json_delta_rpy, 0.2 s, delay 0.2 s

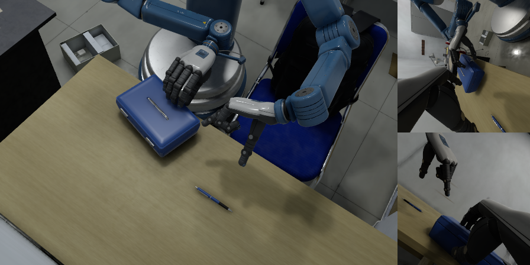R 576 318 74, 76 3 -65, 65 4 76, 66, tips 23 20 178, 30 107 178, 6 107 178, -18 107 173, -39 109 155. L 666 528 163, 64 -17 -75, 26 96 1, 99, tips 21 16 175, 22 -149 176, 9 -62 105, -14 -57 94, -30 -55 85. Camera 1191 715 1177, -43 -23 -87, -57 82 7

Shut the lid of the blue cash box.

{"right": {"position": {"x": -26.2, "y": -26.5, "z": 24.4}, "grip": 0.66, "thumb": {"thumb_x": -0.2, "thumb_y": -1.0, "thumb_z": 0.3}, "index": {"index_x": 0.0, "index_y": 7.4, "index_z": 0.2}, "middle": {"middle_x": 0.0, "middle_y": 6.5, "middle_z": 0.0}, "ring": {"ring_x": 0.0, "ring_y": 7.5, "ring_z": 0.0}, "little": {"little_x": -0.4, "little_y": 9.4, "little_z": 0.0}}, "left": {"position": {"x": -2.3, "y": -0.2, "z": 1.2}}}
